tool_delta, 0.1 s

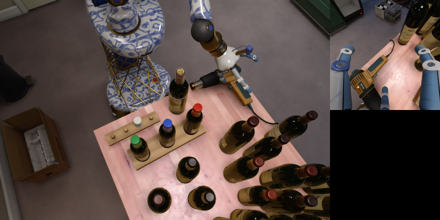R 286 724 446, 68 69 -25, -61 35 -71, 142, tips 0 -82 147, 71 41 146, -72 42 146. Base. Camera 921, -1 92 39, 100 1 0

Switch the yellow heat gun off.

done
